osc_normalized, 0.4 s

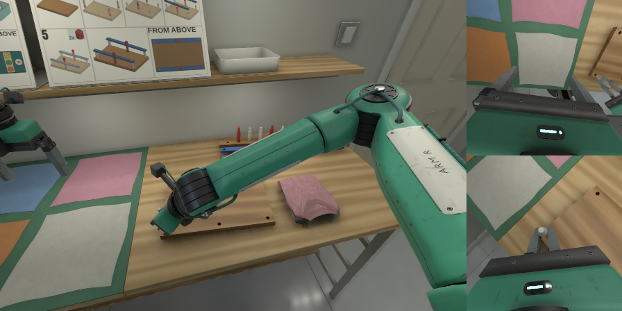R 473 139 79, 32 54 -78, 87 -50 1, 14. L 529 403 221, 0 0 -100, 1 -100 0, 110. Base. Head -7 38. Camera 141 -8 532, 78 -9 -61, -12 -99 0

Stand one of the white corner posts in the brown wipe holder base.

[-0.003, 0.001, -0.019, 0.000, 0.000, 0.000, 1.00, 0.000, 0.000, 0.000, 0.000, 0.000, 0.000, -1.00, 0.000, 0.000, 0.000, 0.000, 0.000]
